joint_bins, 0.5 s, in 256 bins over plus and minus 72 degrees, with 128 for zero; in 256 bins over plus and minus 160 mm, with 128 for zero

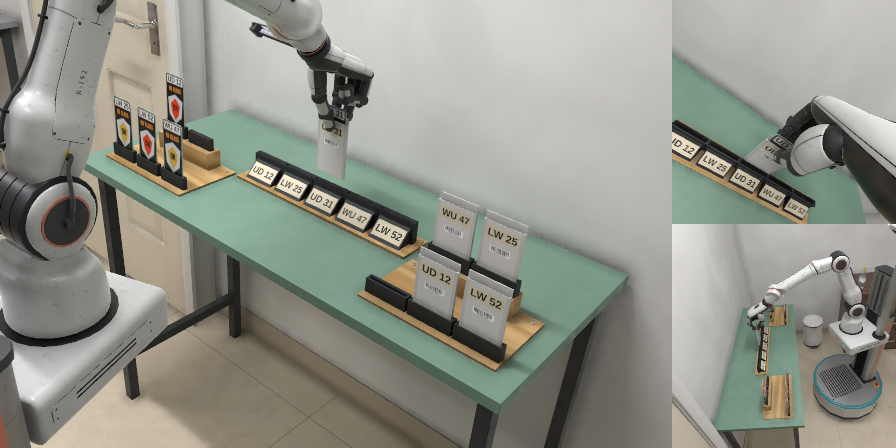R joints 15 17 99 -12 26 0, 718 -162 207, 6 -2 -100, 95 -31 6, 0, tips 22 57 176, 34 78 177, 10 78 177, -14 58 83, -29 54 77. Torso joints 492. Base. Camera -580 -690 770, 81 32 -50, 39 -92 5

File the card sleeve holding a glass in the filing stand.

128 128 128 128 127 129 0 128 128 128 128 128 128 128 128 128 128 128 128 128 128 128 128 128 128 128
